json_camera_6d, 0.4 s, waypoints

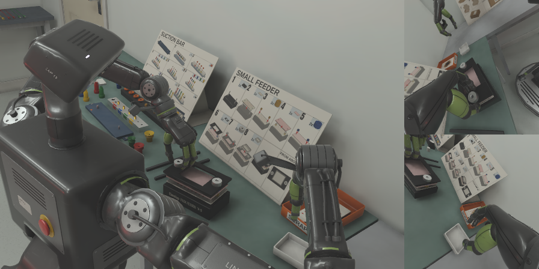R 215 167 925, -5 86 51, 29 -47 83, 40, tips 15 19 124, 24 74 125, 6 74 125, -10 40 66, -21 40 59. L -70 78 1166, -6 86 51, -81 -34 48, 32, tips 16 -23 124, 24 -70 125, 6 -70 125, -10 -41 61, -22 -40 55. Base. Camera 1563, 5 -86 -50
{"right": {"position": [0.215, 0.167, 0.925], "rotation": [-0.957, -0.183, 0.225, 0.287, -0.475, 0.832], "gripper": 0.040, "thumb": [0.015, 0.019, 0.124], "index": [0.024, 0.074, 0.125], "middle": [0.006, 0.074, 0.125], "ring": [-0.010, 0.040, 0.066], "little": [-0.021, 0.040, 0.059]}, "left": {"position": [-0.070, 0.078, 1.166], "rotation": [-0.589, 0.379, -0.713, -0.805, -0.344, 0.483], "gripper": 0.032, "thumb": [0.016, -0.023, 0.124], "index": [0.024, -0.070, 0.125], "middle": [0.006, -0.070, 0.125], "ring": [-0.010, -0.041, 0.061], "little": [-0.022, -0.040, 0.055]}, "base": [0.000, 0.000, 0.000]}

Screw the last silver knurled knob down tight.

{"right": {"position": [0.215, 0.167, 0.924], "rotation": [-0.957, -0.182, 0.226, 0.287, -0.475, 0.832], "gripper": 0.040, "thumb": [0.015, 0.019, 0.124], "index": [0.024, 0.074, 0.125], "middle": [0.006, 0.073, 0.125], "ring": [-0.010, 0.040, 0.066], "little": [-0.021, 0.040, 0.059]}, "left": {"position": [-0.070, 0.078, 1.165], "rotation": [-0.127, 0.498, -0.858, -0.990, -0.112, 0.082], "gripper": 0.032, "thumb": [0.016, -0.022, 0.124], "index": [0.024, -0.070, 0.125], "middle": [0.006, -0.070, 0.125], "ring": [-0.010, -0.040, 0.065], "little": [-0.021, -0.038, 0.058]}, "base": [0.000, 0.000, 0.000]}
